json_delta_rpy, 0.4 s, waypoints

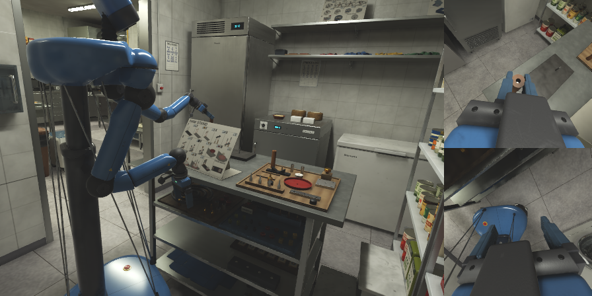R 269 -215 828, 15 0 -99, 8 -100 1, 94. L 811 414 1103, 73 -30 -62, -38 -92 -1, 24. Base. Camera -223 -1184 1383, 56 78 -26, 82 -57 5

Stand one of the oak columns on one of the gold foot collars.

{"right": {"position": {"x": 0.0, "y": 0.1, "z": 0.0}}, "left": {"position": {"x": -0.7, "y": 0.0, "z": -65.9}, "rotation": {"roll": 0.0, "pitch": 0.0, "yaw": 0.1}, "grip": 0.01}, "base": {"forward": -0.1, "left": 0.1, "turn_left": 0.0}}
